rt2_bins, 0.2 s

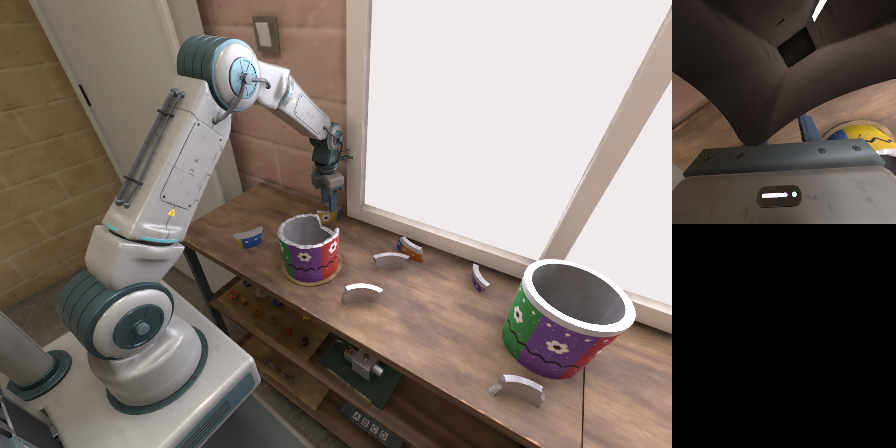R 636 67 73, 6 4 -100, -40 -91 -7, 38. Camera 35 -432 579, 63 50 -60, 61 -80 -2

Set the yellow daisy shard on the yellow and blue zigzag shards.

0 130 129 123 128 128 126 168
